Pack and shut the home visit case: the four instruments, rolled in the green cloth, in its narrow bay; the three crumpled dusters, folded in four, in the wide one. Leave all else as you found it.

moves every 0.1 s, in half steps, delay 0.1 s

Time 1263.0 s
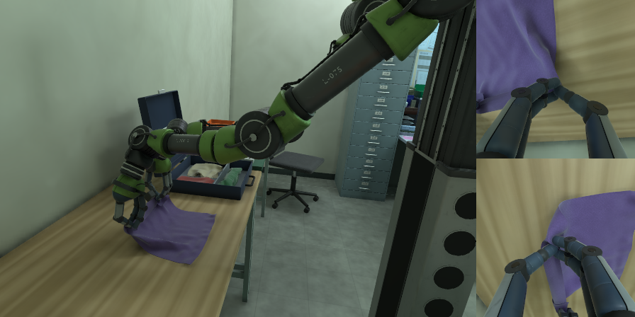C518 R437612482500600501598500481000t500494644i512503646m488503646e541546483 L430612436497599511448508415000t500506643i512498646m488499645e517535407

R492506502501500504500 L494506500497516503500
R488510502500500506500 L490510501495526506500
R484512503501500508500 L486514502494534506500
R482516504501500508500 L484516501492540509500
R480518504501500510500 L482516502493544511500
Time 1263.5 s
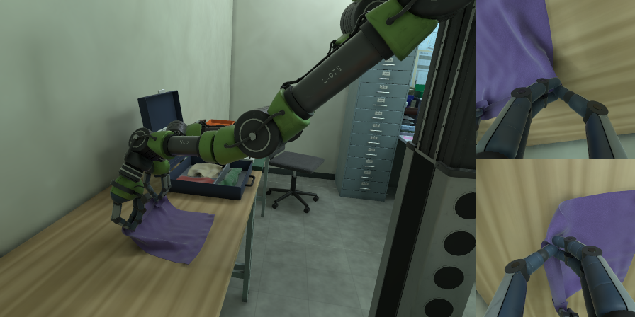C518 R435613483497600501598503481000t500494644i512503646m488503646e540545483 L428614437496599510438505422000t500506643i512499646m488499645e516535407

R480520502501500510500 L482518502493546511500
R480520502501500510500 L482518502493546511500
R480520502503500510500 L482520502493546511500
R480520504503502510500 L484520501493544511500i500523486
R482520504503502510500 L484522501493542511500
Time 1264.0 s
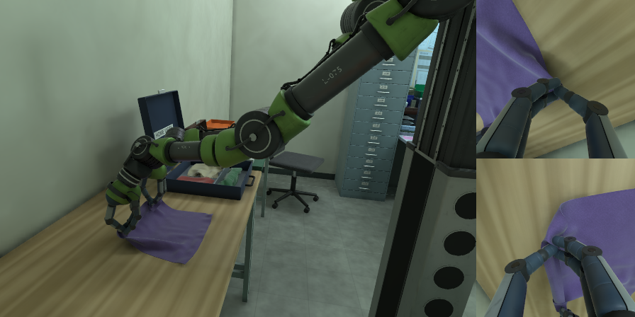C518 R430618483491600501598509482000t500494644i512503646m488503646e537543483 L424618437492600506417497445000t500506643i512499646m488499645e517535407

R484520503501500510500 L484520501491540511500
R484520503501500510500 L484520501491540511500
R485520505501500510500 L484520503492540513500
R484520503501500510500 L485520500492540513500
R486518502501500510500 L488520502493538513500
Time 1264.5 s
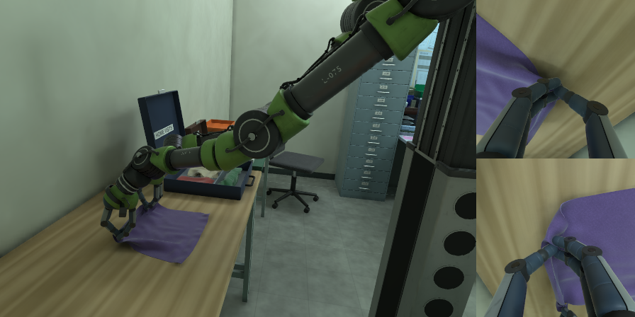C518 R426622484485599503597515481000t500494644i512503646m488503646e534541483 L420622438487599503405488471000t500506643i512499646m488498645e516535406

R488516502 L489516499495532510500
R494512502502500506500 L493512498496524508500
R496506501 L495508497497518505500
R498502501
hold
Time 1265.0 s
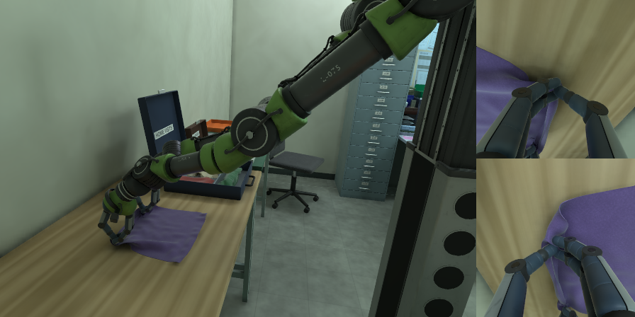C518 R423626484480598504596520482000t500495644i512503646m488503646e530537483 L417626439481598503402481493000t500506643i512499646m488498645e514533406

hold
hold
hold
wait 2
R506494500 L507494496
hold
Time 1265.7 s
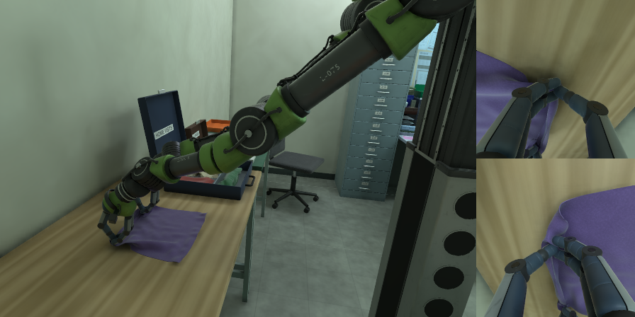C518 R423626484480598504596521482000t500495644i512503646m488503646e529537483 L416626439480598503402481495000t500506643i512499646m488498645e514533406

hold
hold
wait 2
Rt500523485i500481489m500480489 Lt500479487i500519488m500516490
Rt500506495i500498496m500498496 Lt500496496i500501496m500500497
Rt500484501i500517500m500516500 Lt500516502i500480500m500483501
